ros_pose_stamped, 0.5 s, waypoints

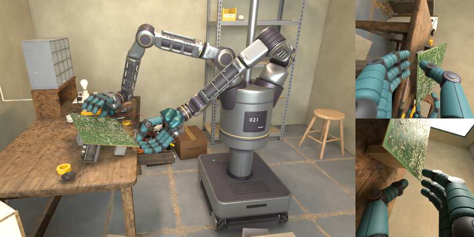R 165 -1000 870, 85 -53 -7, 19 17 97, 42, tips 0 -36 232, 37 34 234, 0 34 234, -37 34 234. L 426 -707 806, 29 -85 -45, 23 -39 89, 30, tips 0 30 232, 37 -28 234, 0 -28 234, -37 -28 234. Camera 1511 -676 1347, -92 12 -36, 13 99 0
right_pose: {position: {x: 0.1654, y: -0.9996, z: 0.8701}, orientation: {x: 0.591, y: 0.431, z: 0.256, w: 0.632}}
right_gripper: {position: 0.0420}
right_thumb: {thumb_x: 0.0000, thumb_y: -0.0364, thumb_z: 0.2318}
right_index: {index_x: 0.0368, index_y: 0.0340, index_z: 0.2344}
right_middle: {middle_x: 0.0000, middle_y: 0.0339, middle_z: 0.2344}
right_ring: {ring_x: -0.0368, ring_y: 0.0339, ring_z: 0.2344}
left_pose: {position: {x: 0.4261, y: -0.7065, z: 0.8061}, orientation: {x: 0.832, y: 0.174, z: 0.062, w: 0.522}}
left_gripper: {position: 0.0299}
left_thumb: {thumb_x: 0.0000, thumb_y: 0.0303, thumb_z: 0.2318}
left_index: {index_x: 0.0368, index_y: -0.0278, index_z: 0.2342}
left_middle: {middle_x: 0.0000, middle_y: -0.0278, middle_z: 0.2342}
left_ring: {ring_x: -0.0368, ring_y: -0.0278, ring_z: 0.2342}

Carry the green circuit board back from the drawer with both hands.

right_pose: {position: {x: 0.2088, y: -0.9961, z: 0.8699}, orientation: {x: 0.588, y: 0.431, z: 0.260, w: 0.633}}
right_gripper: {position: 0.0422}
right_thumb: {thumb_x: 0.0000, thumb_y: -0.0364, thumb_z: 0.2325}
right_index: {index_x: 0.0369, index_y: 0.0342, index_z: 0.2347}
right_middle: {middle_x: 0.0000, middle_y: 0.0342, middle_z: 0.2347}
right_ring: {ring_x: -0.0369, ring_y: 0.0342, ring_z: 0.2347}
left_pose: {position: {x: 0.4394, y: -0.7487, z: 0.8061}, orientation: {x: 0.832, y: 0.178, z: 0.064, w: 0.521}}
left_gripper: {position: 0.0304}
left_thumb: {thumb_x: 0.0000, thumb_y: 0.0310, thumb_z: 0.2323}
left_index: {index_x: 0.0369, index_y: -0.0283, index_z: 0.2342}
left_middle: {middle_x: 0.0000, middle_y: -0.0283, middle_z: 0.2342}
left_ring: {ring_x: -0.0369, ring_y: -0.0283, ring_z: 0.2342}
